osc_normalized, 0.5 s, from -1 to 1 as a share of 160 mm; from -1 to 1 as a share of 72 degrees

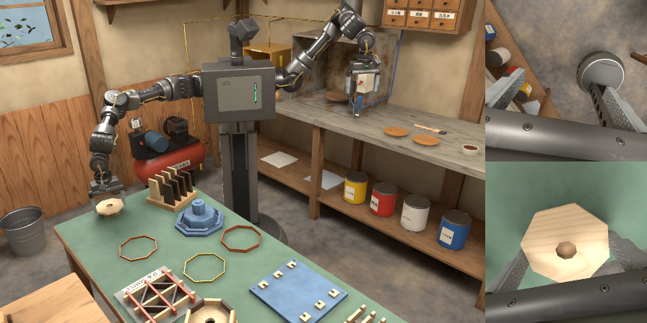R 534 -599 40, 0 0 -100, 38 -92 0, 107. L 380 506 425, 0 0 -100, 0 -100 0, 110. Base. Camera 1950 -151 920, -89 7 -45, 10 99 -3

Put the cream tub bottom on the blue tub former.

[-0.003, -0.004, 0.372, 0.000, 0.000, 0.000, -0.73, 0.000, 0.000, 0.000, 0.000, 0.000, 0.000, -1.00, 0.000, 0.000, 0.000]
